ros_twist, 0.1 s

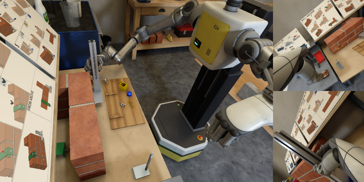R 729 -73 201, 5 100 1, 100 -5 2, 21, tips 15 31 134, 24 68 135, 7 69 135, -11 70 131. L 475 516 383, 0 0 -100, -100 0 0, 10, tips 15 -32 134, 17 -69 136, 7 -47 81, -11 -44 72. Base. Camera 774 637 732, -28 -66 -70, -95 31 9

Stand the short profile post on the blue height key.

right_twist: {linear: {x: 0.000, y: 0.000, z: 0.000}, angular: {x: 0.00, y: 0.00, z: 0.00}}
right_gripper: {position: 0.006}
right_thumb: {thumb_x: -0.010, thumb_y: -0.160, thumb_z: 0.060}
right_index: {index_x: 0.010, index_y: 0.090, index_z: 0.030}
right_middle: {middle_x: 0.010, middle_y: 0.040, middle_z: 0.010}
right_ring: {ring_x: 0.007, ring_y: 0.030, ring_z: 0.003}
left_twist: {linear: {x: 0.039, y: -0.144, z: -0.078}, angular: {x: 0.02, y: -0.20, z: -0.87}}
left_gripper: {position: 0.010}
left_thumb: {thumb_x: 0.000, thumb_y: 0.000, thumb_z: 0.000}
left_index: {index_x: 0.000, index_y: 0.000, index_z: 0.000}
left_middle: {middle_x: 0.000, middle_y: 0.000, middle_z: 0.000}
left_ring: {ring_x: 0.000, ring_y: 0.000, ring_z: 0.000}
cmd_vel: {linear: {x: 0.000, y: 0.000}, angular: {z: 0.00}}
